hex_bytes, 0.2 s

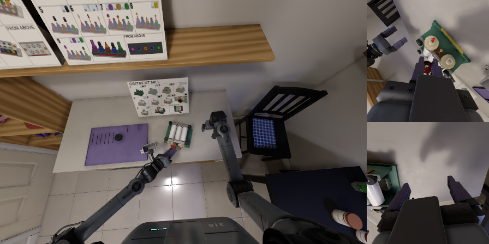R 189 823 265, 0 100 0, 100 0 6, 94. L -68 802 117, 55 51 67, -76 64 13, 21. Base. Camera 943, 0 93 36, 100 0 0

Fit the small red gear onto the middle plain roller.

80080080080080080000087785D85D821812812FF9800800800
